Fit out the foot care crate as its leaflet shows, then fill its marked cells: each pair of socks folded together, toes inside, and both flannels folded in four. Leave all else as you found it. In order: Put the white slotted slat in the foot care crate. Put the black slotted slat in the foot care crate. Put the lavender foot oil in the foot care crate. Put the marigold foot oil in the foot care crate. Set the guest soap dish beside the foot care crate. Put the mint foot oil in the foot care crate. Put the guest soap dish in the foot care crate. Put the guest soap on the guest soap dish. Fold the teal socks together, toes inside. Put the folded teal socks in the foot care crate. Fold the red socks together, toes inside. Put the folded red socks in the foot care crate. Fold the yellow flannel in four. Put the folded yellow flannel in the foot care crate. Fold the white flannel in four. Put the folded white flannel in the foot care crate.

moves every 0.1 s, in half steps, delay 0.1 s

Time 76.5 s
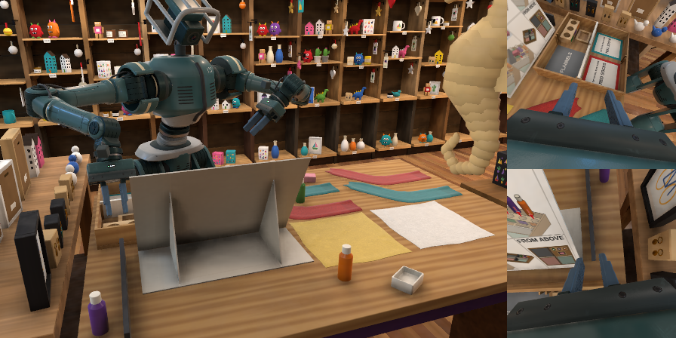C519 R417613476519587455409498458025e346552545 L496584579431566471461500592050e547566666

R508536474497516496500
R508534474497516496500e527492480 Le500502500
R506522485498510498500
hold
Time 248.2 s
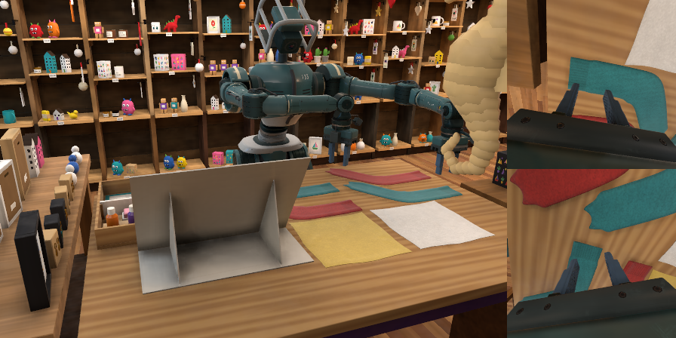C519 R578619595500600500576501435046e503563585 L668623581500600499404500471044e652565655

R546528509500494498500 L507524503
R531528505 L504522501
R521530505 L504522501
R517530504 L504522501
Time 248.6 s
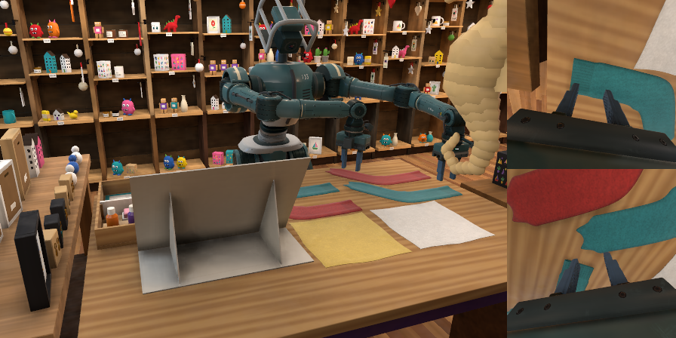C519 R589626597500600500580500440043e514567591 L670629582500600500405500469044e652568654

R516528502 L504520501
R517528504 L506520501
R517530504 L506520501
R516530502 L504522501
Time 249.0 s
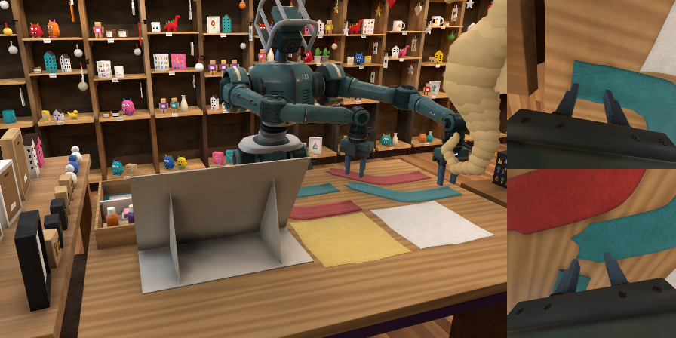C519 R592632598500600500580500440043e518570593 L671634582500600500405500469044e651570654

R517530504 L505522503
R515528504 L507520503
R515526504 L506518501
R508518501 L502512500
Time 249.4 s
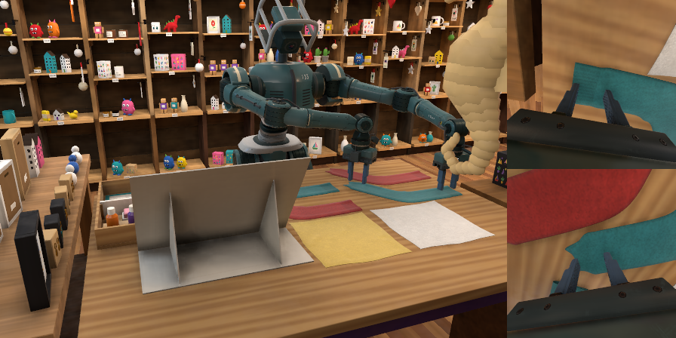C519 R596638598500600500580500440043e522573596 L672638583500600500405500469044e651572653

hold
hold
hold
L500502500
R500502500 L500504500
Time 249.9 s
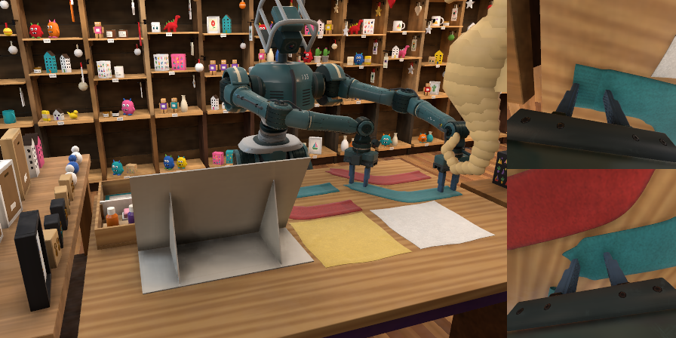C519 R597640599501600500580500440043e522574596 L672639583500600500405500470044e651572653

R500504500 L500506500
R500506500 L500506500
R502506500 L500506500
R502506500 L500506500
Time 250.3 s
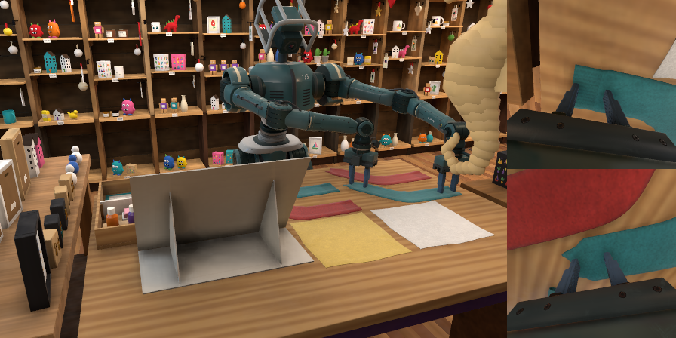C519 R597641599501600500580500440043e522574596 L672640583500600500405500469044e650573653

R500506500500500502490 L500506500500500500490
R500506500500500502490 L500506500500500500490
R500506500500500500490 L500506500500500500490
R498506500500500500490 L500506500500500502490
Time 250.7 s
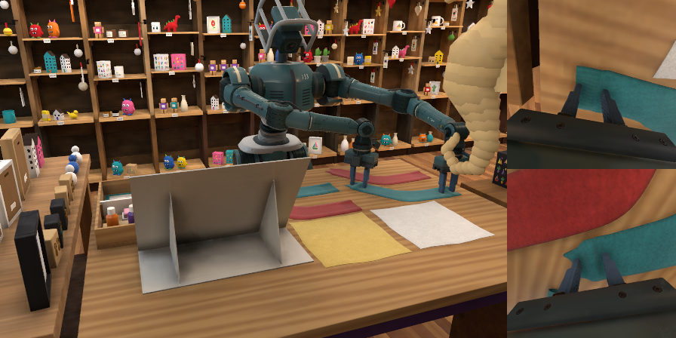C519 R597641599500600500580500440032e522575597 L672640583501600500405500469034e650573653

R498506500500500500490 L500506500500500502490
R500506500500500502490 L500508500500500500490
R500506500500500502490 L500508500500500500490
R498506500500500502493 L500506502500500500492
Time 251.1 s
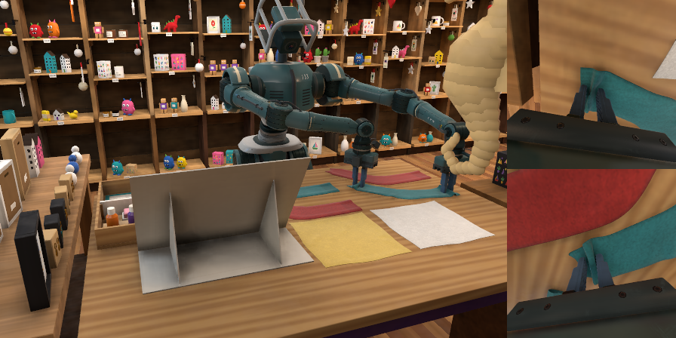C519 R597641599501600499580499440014e522575597 L672640583500600500405500469015e650573653

R498504500502500500494 L500506502500500500493
R498506500
hold
R498506500500500502500
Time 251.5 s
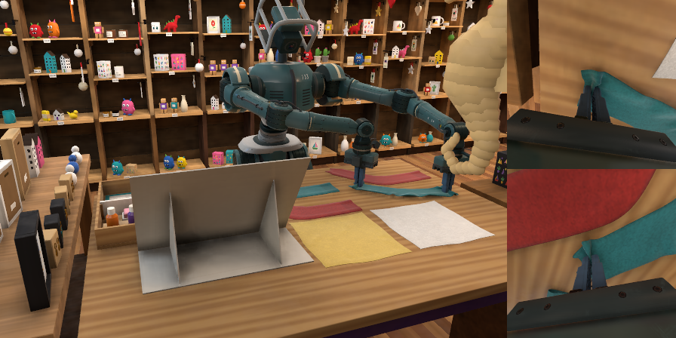C519 R597641599501600500580499440004e522575597 L672640583500600499405500469005e651573654

hold
hold
L500508500
hold
hold
hold
L502506502
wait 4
L500508500
hold
hold
hold
L500506502
hold
hold
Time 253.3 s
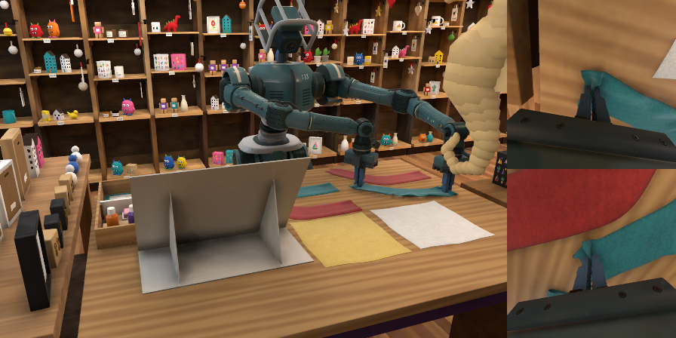C519 R597641599501600500580499440004e522575597 L672640583500600500405500469005e651573654

hold
hold
L502508500
hold
R498508500
L502506500
R498506500
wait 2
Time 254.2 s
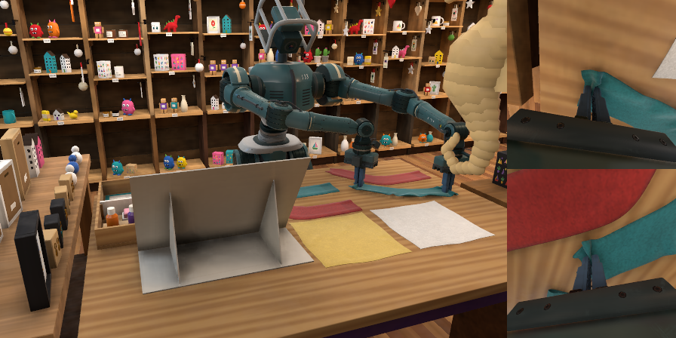C519 R597641599501600500580499440004e522575597 L672640583500600500405500469005e650573653

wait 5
R498508500 L500508500
hold
R498506500 L502506502
hold
hold
L502508500
hold
hold
R503494495 L496496499
R507482493 L490484498
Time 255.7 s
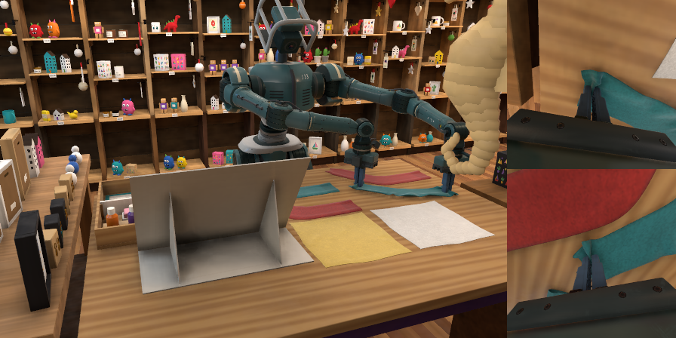C519 R597641599501600500580499440004e523574597 L672640583500600500405500469005e651573654

R509472491500500502495 L487474496
R509470493 L487468496
R509470493 L485468496502498502500
R507466493 L485466496
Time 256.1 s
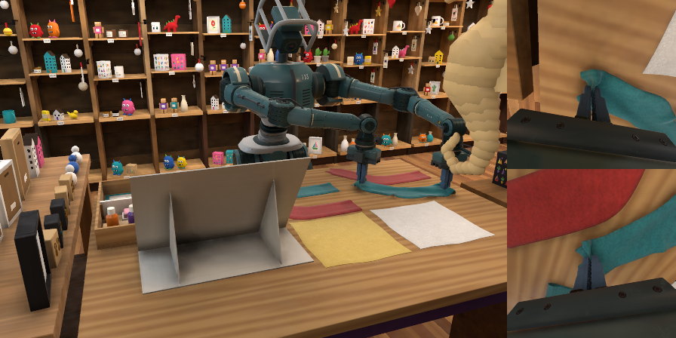C519 R599636597499600500580500440003e525571598 L669635582500600500405500469005e651570654

R499458496 L482460499
R492452499 L480452501
R482446501 L476444504
R476440502 L472438504
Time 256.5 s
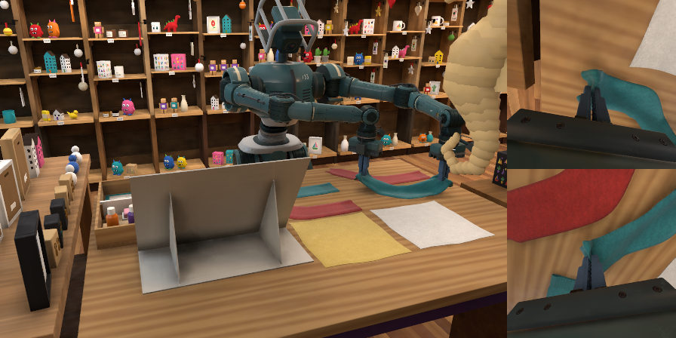C519 R598627596500600500580500440003e523566596 L665626582500600501405500469005e652566655

R472436504 L472436504
R473436506 L472438504
R470440502 L470442502
R466446501 L466446501
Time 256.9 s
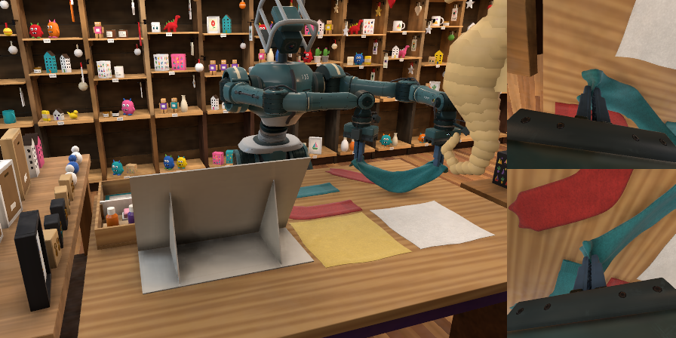C519 R592613597500600500580500440003e517559592 L659612583500600500405500469005e654561657

R453460497 L453460497
R440474493 L440476493
R431488486 L429490488
R423498485 L423498485
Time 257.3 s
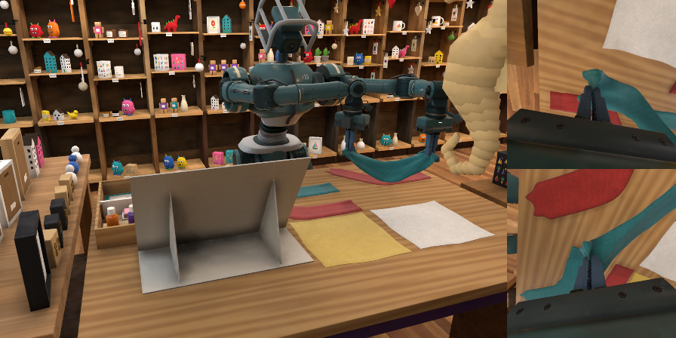C519 R582605596500600500580500440003e505556586 L649605582500600500405500468005e652559655

R419502484 L419502486
R419500484 L419500486
R421500484 L421500485
R421500485 L421500485
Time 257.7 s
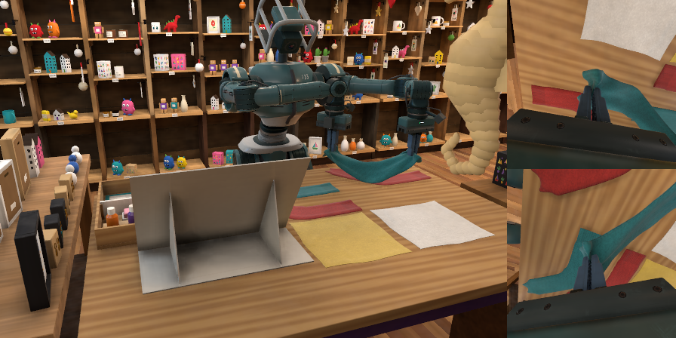C519 R565605592500600500580500439003e488557582 L632605578500600500405500468005e649559649

R421500484 L419500486
R421500484 L419500486e473494468
R419500484 L421500485e471490468
R419500484 L421500485e466492465
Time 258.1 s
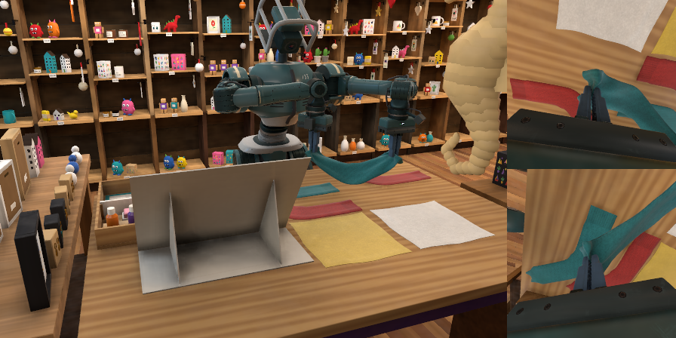C519 R550605589500600500580500439003e476557581 L617605576500600501405500468005e644559644

R419502484 L421500485e464498465
R421500484 L421500484e460500463
R421500485 L421500485e458498464
R421500485 L421502485e454502462
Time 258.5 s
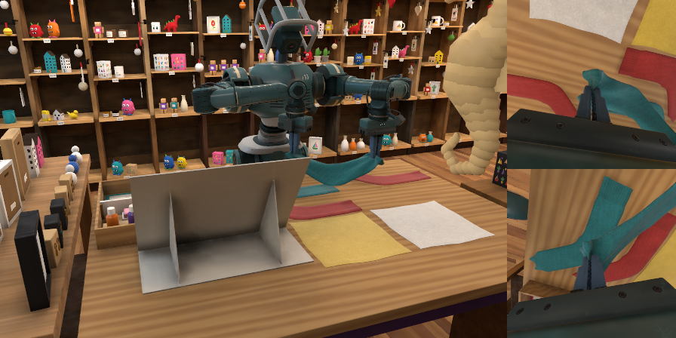C519 R533605586500600500580500439003e458558583 L600605572500600500405500469005e637558636

R419500484 L421500485
R419500484 L421500485
R419500484 L421500485
R421500485 L419500486
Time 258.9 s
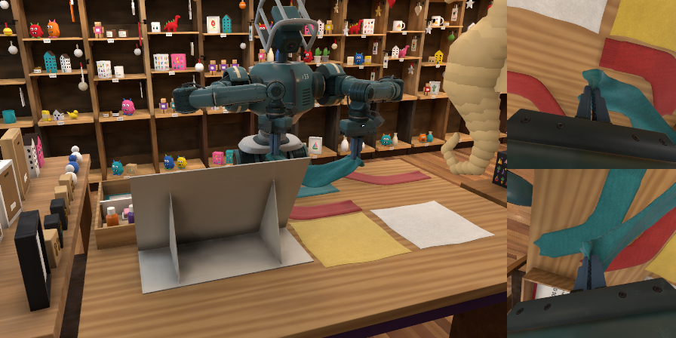C519 R514605582500600500580500440003e438559592 L581605569500600501405500468005e624558627

R419502486 L421500485
R419500484 L421500484
R421500484 L421500484
R427500485 L425500487
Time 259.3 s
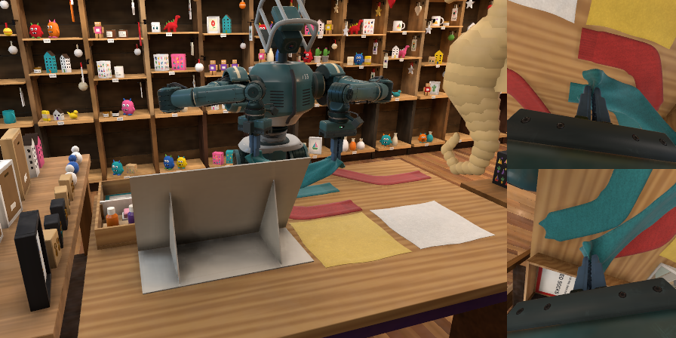C519 R497605579499600500580500440003e424560602 L564605565500600501405500469005e610557621

R452500491 L454500493
L483500496
R500500500
hold
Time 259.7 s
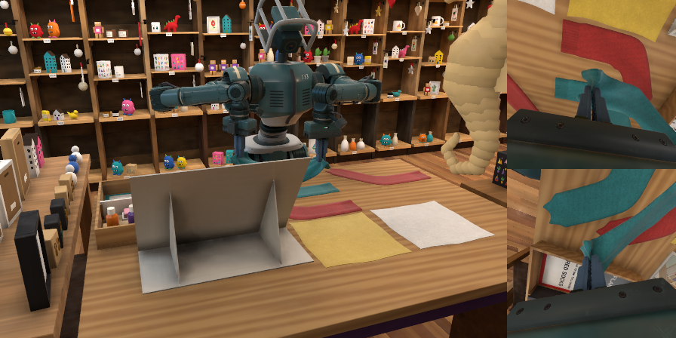C519 R489605577499600500580501440003e420560606 L556605564500600500405500468005e605557620

hold
hold
hold
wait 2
R503514518 L505514518
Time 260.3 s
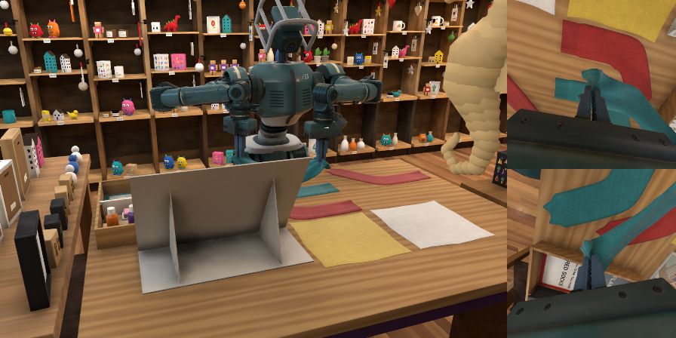C519 R489605577499600500580501439003e420560606 L556605564500600500405500469005e605557620

R507528533 L507528535
R508536541 L508536543
R508536541 L508534541
R508536539 L510536541
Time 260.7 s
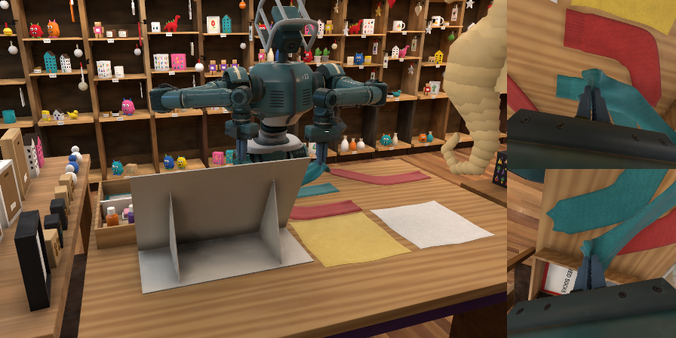C519 R490611584499600500580501440003e419562607 L558611570500600500405500469005e611560621

R508536539 L510536541
R508538537 L508538539
R507540535 L505538536
R507540531 L507538531
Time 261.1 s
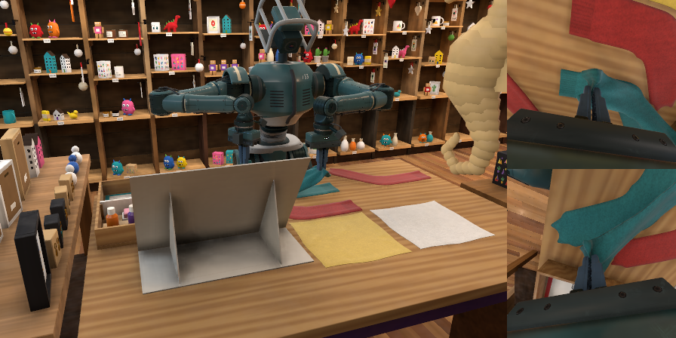C519 R492620593499600500580501440003e419564608 L559620580500600500405500469005e619565625

R506538529 L506538529
R506536525e502504498 L504538526
R503536522 L505534521
R503534520 L505534519
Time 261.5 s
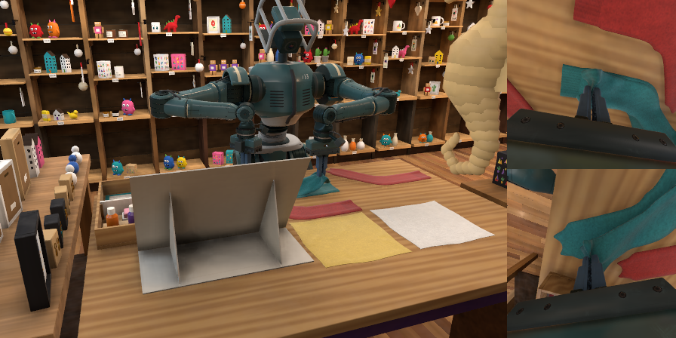C519 R493628599499600500580500440003e419566608 L561628585500600500405500469005e622569627

R503534520 L503534520
R505534518 L503534518
R504536516 L505534518
R502536516 L502536516
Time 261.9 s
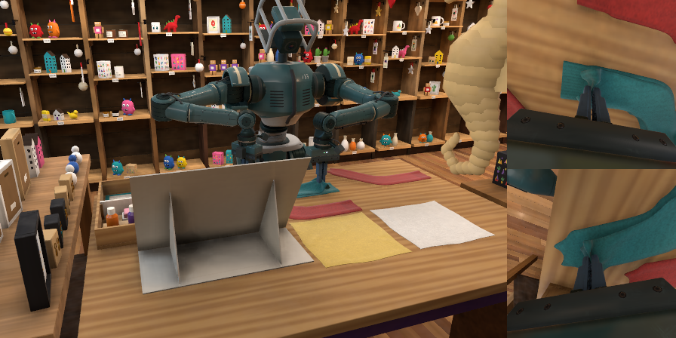C519 R494635602500600500580501440003e420569607 L561635589500600500405500469005e624573628

R502534516 L502534516
R501520510 L501520510
hold
L500502500
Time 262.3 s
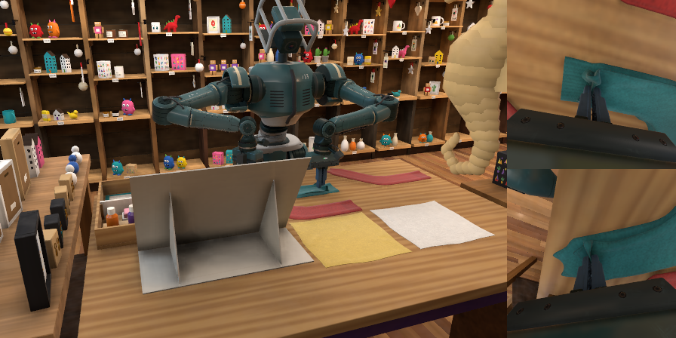C519 R494640605500600500580500440003e420571607 L562639591500600500405500469005e625575629

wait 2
R498504500500500500513 L502504502500500500512
R494506503500500500528 L505506503500500500526
R491504505 L509504503
R489502508500500502530 L513500504500500500526
